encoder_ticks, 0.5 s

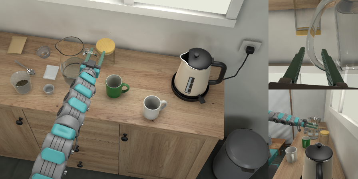R joints 3 1 5 24 21 1 -25, 726 -61 972, 98 -1 -18, 3 99 13, 43. Torso joints 213. Camera -209 -355 2172, 54 7 -84, 19 -98 5
2080,2059,2108,2319,2287,2058,1769,43,213

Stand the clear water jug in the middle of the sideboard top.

2080,2052,2116,2329,2279,2053,1763,43,213
